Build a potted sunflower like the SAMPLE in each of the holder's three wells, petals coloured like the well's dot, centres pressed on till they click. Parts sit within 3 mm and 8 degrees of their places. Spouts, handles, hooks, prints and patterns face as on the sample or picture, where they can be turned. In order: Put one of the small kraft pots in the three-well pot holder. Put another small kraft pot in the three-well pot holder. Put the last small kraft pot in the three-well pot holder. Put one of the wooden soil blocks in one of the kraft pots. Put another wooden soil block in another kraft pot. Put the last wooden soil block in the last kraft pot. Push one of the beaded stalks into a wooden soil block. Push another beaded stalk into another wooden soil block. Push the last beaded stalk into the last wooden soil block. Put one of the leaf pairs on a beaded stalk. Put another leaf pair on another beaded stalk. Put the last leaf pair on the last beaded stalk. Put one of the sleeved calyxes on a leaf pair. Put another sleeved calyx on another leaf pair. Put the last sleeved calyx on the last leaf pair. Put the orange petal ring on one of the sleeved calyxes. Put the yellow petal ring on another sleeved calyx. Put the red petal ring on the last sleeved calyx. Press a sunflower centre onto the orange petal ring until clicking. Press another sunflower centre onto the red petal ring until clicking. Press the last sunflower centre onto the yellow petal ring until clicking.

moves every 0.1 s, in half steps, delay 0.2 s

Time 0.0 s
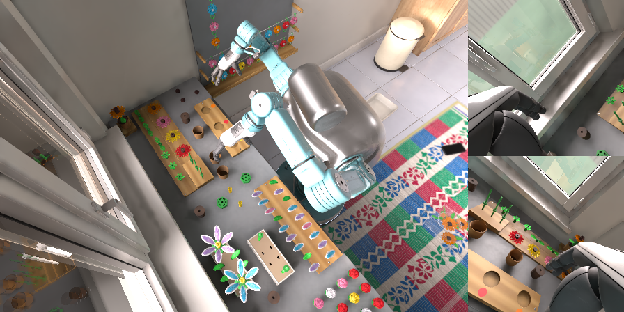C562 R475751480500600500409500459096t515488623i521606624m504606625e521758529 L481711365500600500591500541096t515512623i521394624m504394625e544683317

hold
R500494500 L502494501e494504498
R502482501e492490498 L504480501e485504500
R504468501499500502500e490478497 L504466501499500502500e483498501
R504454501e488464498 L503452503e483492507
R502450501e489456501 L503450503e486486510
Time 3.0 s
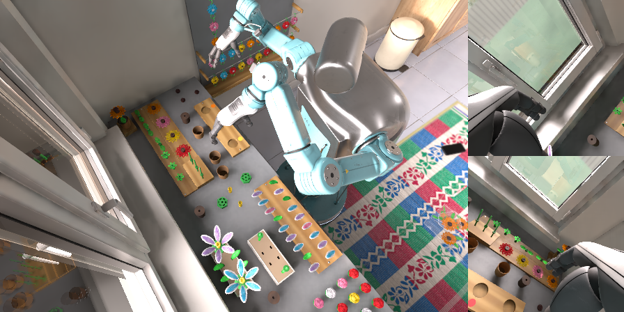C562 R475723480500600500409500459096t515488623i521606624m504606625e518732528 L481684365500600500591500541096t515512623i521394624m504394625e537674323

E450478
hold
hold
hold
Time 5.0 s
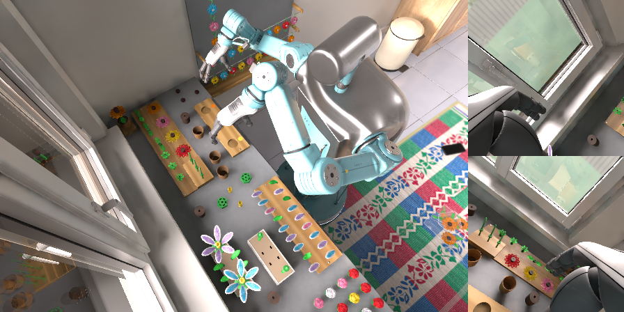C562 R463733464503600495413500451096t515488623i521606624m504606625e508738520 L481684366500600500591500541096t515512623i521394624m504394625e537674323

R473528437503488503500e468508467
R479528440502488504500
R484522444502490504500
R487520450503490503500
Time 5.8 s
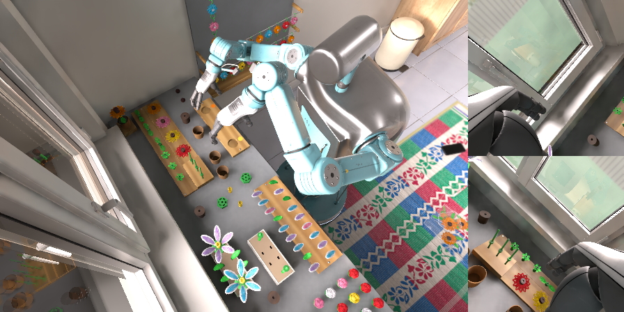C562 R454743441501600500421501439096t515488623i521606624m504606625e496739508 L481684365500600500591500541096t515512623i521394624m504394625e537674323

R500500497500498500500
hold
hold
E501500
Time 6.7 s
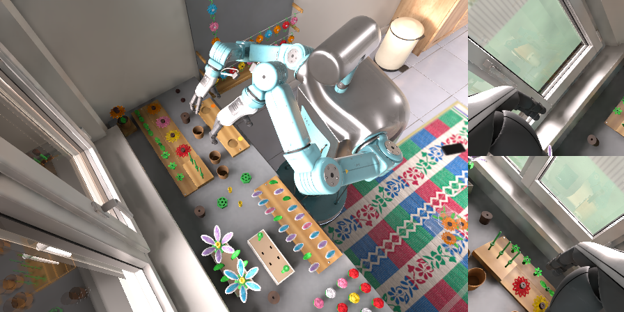C562 R454744439500600500422500437096t515488623i521606624m504606625e495739508 L481684365500600500591500541096t515512623i521394624m504394625e537674323

E638546
E637546
E623541
E596532
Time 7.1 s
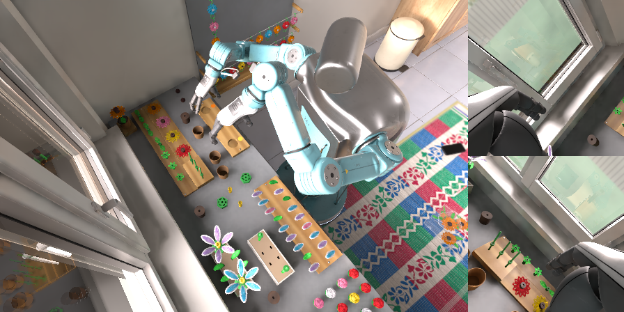C562 R454744439500600500422500437096t515488623i521606624m504606625e495739508 L481684365500600500591500541096t515512623i521394624m504394625e537674323

E561520
hold
hold
hold
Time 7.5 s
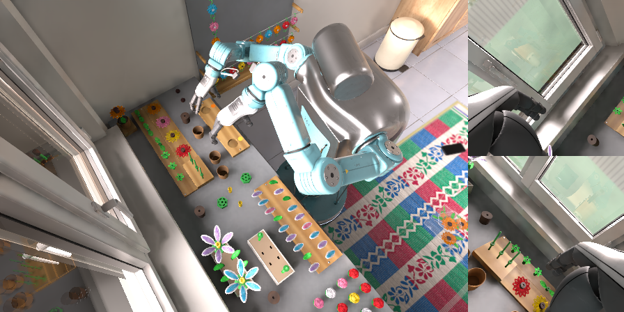C562 R454744439500600500422500437096t515488623i521606624m504606625e495739508 L481684365500600500591500541096t515512623i521394624m504394625e537674323

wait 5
Ri501500500m501500500
Ri502500500
Ri502500500m502500500
hold
hold
hold
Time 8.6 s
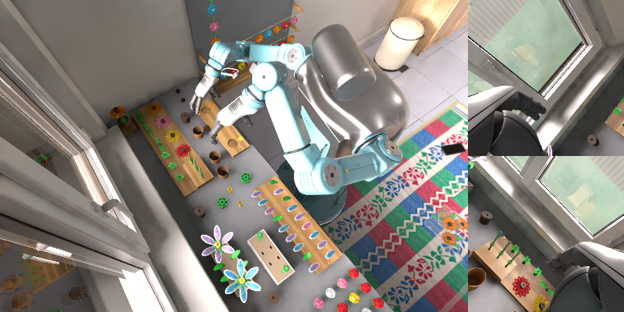C562 R454744439500600500422500437096t515488623i523606624m506606625e495739508 L481684365500600500591500541096t515512623i521394624m504394625e537674323

hold
R501518488500496500500t500501500i500495501m500498500
R502538474500490500500t500507501i500490501m500493500
R503558460500480500500t500512501i501486501m500488500
R503566451500472500500i501495500m500488500
R504560456500472500500t500506500i500496500m500495500
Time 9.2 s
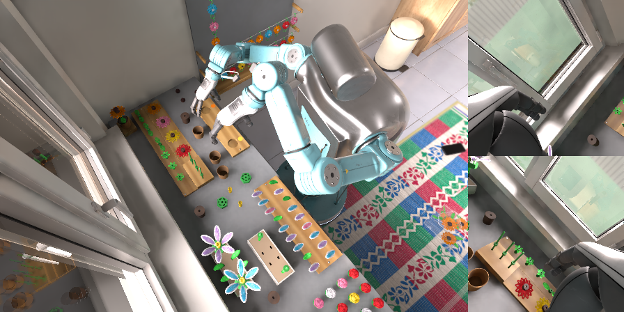C562 R454749435500600500426500433092t515493624i523597626m506601625e496743506 L481684365500600500591500541096t515512623i521394624m504394625e537674323

R504546466498478500500t500504500i500498500m500496500
R502538472498480500500t500508501i500496500m500497500
R502536472500480500500t500502500i500499500m500498500 L500500500
R502538472500480500500t500506500i500498500m500498500
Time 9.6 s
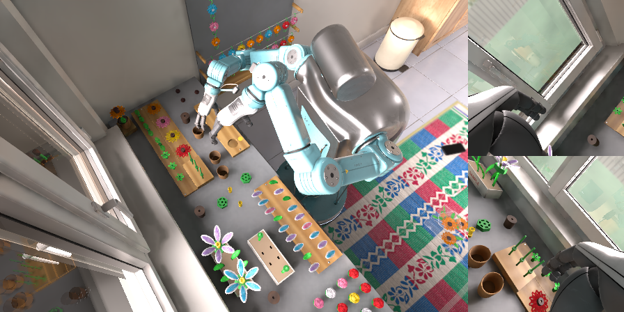C562 R455761427500600500439500421075t515502624i524591626m506592625e497748502 L481684365500600500591500541096t515512623i521394624m504394625e537674323

R502538474500480502500t500498500i500501500m500499500
R502538474500478502500
R502542472498478500500i500501500
R502556464498472500500
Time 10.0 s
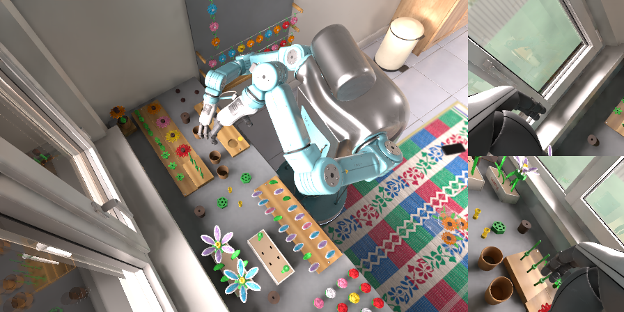C562 R455769421500600500452500412070t515505625i524590626m506590625e497751499 L481684365500600500591500541096t515512623i521394624m504394625e537674323

R504572458500468500500
R504582458500470500500
R504582464500474500500
R503570476500484500500
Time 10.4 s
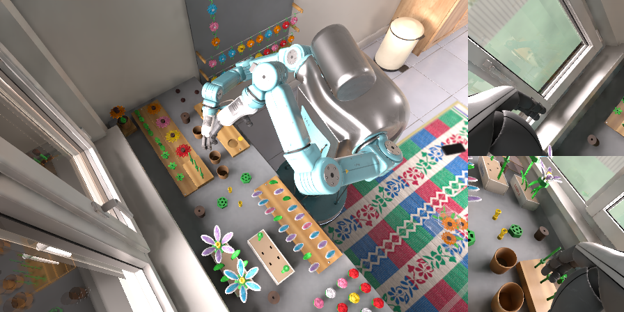C562 R456782413500600500472500404072t515503625i524590626m506590625e498756493 L481684365500600500591500541096t515512623i521394624m504394625e537674323

R501552488
R499528496
hold
hold
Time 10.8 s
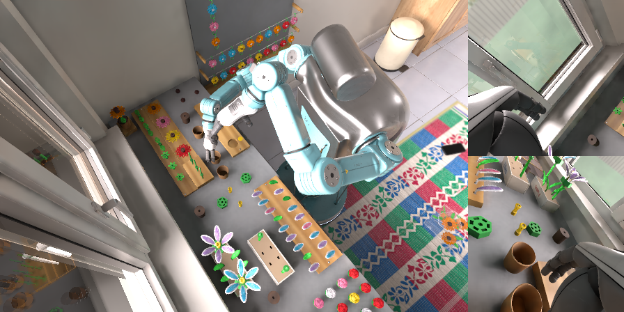C562 R456795408501600500481500402072t515503625i524590626m506590625e499760489 L481684365500600500591500541096t515512623i521394624m504394625e537674323

hold
R502520498
R505540497
R504546499
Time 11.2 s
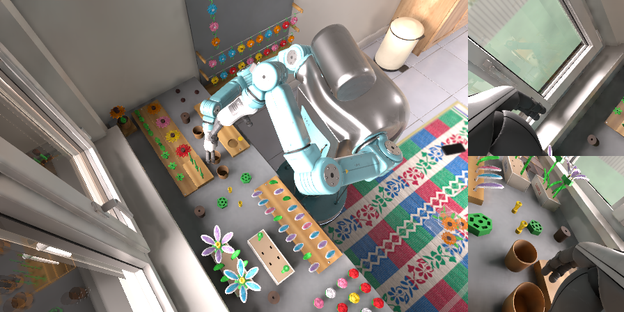C562 R456797408500600500481500402072t515503625i524590626m506590625e500760489 L481684365500600500591500541096t515512623i521394624m504394625e537674323

R500538500500500502500
R500524500
hold
hold
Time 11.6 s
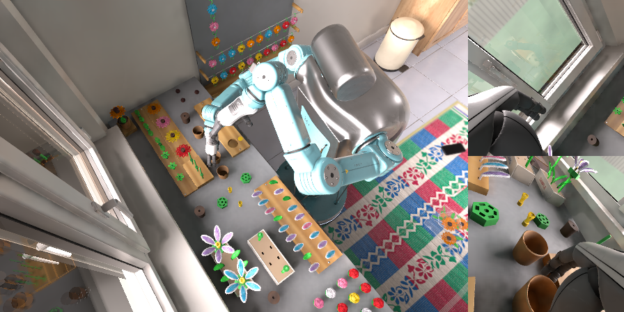C562 R457805408500600500481500402072t515503625i524590626m506590625e502763489 L481684365500600500591500541096t515512623i521394624m504394625e537674323

hold
Rt500503500i500496500m500495500
hold
Rt500503500i500496500m500495500
Rt500503500i500496500m500495500
Rt500503500i500496500m500495500
